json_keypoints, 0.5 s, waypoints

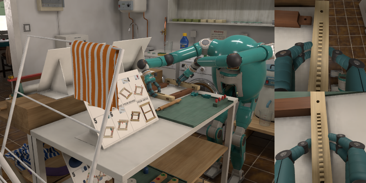R 625 -284 24, 2 60 -80, 100 -3 0, 29, tips 0 -24 145, 12 23 146, -12 23 146. L 297 -310 38, -1 -64 -77, -100 3 -1, 29, tips 0 23 145, 12 -24 146, -12 -24 146. Base. Camera 2057 804 577, -72 -64 -29, -66 75 0
{"right": {"points": [622.4, -356.1, 119.8, 600.1, -283.1, 24.0, 649.5, -284.6, 24.1], "thumb": [0.0, -23.5, 144.8], "index": [11.5, 23.0, 146.0], "middle": [-11.5, 23.1, 146.2]}, "left": {"points": [298.6, -232.6, 130.4, 272.5, -309.0, 38.2, 321.9, -310.2, 38.6], "thumb": [0.0, 22.8, 144.7], "index": [11.5, -23.7, 146.2], "middle": [-11.5, -23.6, 146.3]}, "base": [0.0, 0.0, 0.000]}

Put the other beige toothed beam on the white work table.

{"right": {"points": [622.3, -356.0, 119.7, 607.5, -283.1, 23.9, 642.0, -284.2, 24.0], "thumb": [0.0, 6.8, 131.5], "index": [11.5, -1.7, 136.1], "middle": [-11.5, -1.9, 136.3]}, "left": {"points": [306.0, -232.2, 123.3, 287.6, -307.1, 29.8, 322.2, -307.5, 29.7], "thumb": [0.0, -7.6, 129.5], "index": [11.5, 0.9, 136.8], "middle": [-11.5, 2.0, 136.6]}, "base": [-0.1, 0.1, 0.000]}
